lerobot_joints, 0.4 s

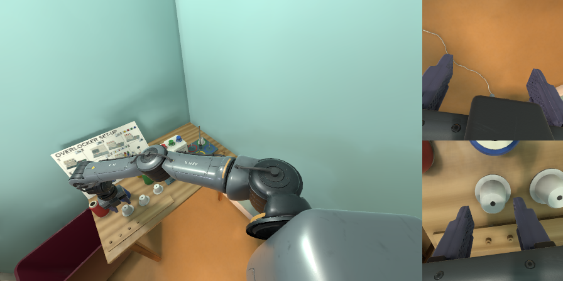R joints 78 22 -96 32 -75 3 -36, 633 -336 78, 0 0 -100, -68 -73 0, 50. L joints 15 -9 -28 81 -6 -99 35, 463 -7 9, 0 0 -100, 0 -100 0, 94. Torso joints 416. Base. Head -86 44. Camera 166 -82 803, 5 -72 -69, -100 -7 0
{"right_j1.pos": 77.9, "right_j2.pos": 22.3, "right_j3.pos": -96.4, "right_j4.pos": 31.8, "right_j5.pos": -74.8, "right_j6.pos": 3.1, "right_j7.pos": -36.3, "right_grip.pos": 53, "left_j1.pos": 15.0, "left_j2.pos": -9.2, "left_j3.pos": -28.2, "left_j4.pos": 81.1, "left_j5.pos": -5.7, "left_j6.pos": -98.6, "left_j7.pos": 35.2, "left_grip.pos": 100, "t1.pos": 415.8, "forward.pos": 0.0, "left.pos": 0.0, "turn_left.pos": 0.0, "pan.pos": -86.0, "tilt.pos": 43.8}

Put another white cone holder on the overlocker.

{"right_j1.pos": 76.5, "right_j2.pos": 20.2, "right_j3.pos": -97.5, "right_j4.pos": 27.8, "right_j5.pos": -73.2, "right_j6.pos": 4.5, "right_j7.pos": -37.8, "right_grip.pos": 53, "left_j1.pos": 14.9, "left_j2.pos": -9.2, "left_j3.pos": -28.1, "left_j4.pos": 81.2, "left_j5.pos": -5.7, "left_j6.pos": -98.7, "left_j7.pos": 35.1, "left_grip.pos": 100, "t1.pos": 415.8, "forward.pos": 0.0, "left.pos": 0.0, "turn_left.pos": 0.0, "pan.pos": -86.0, "tilt.pos": 43.8}
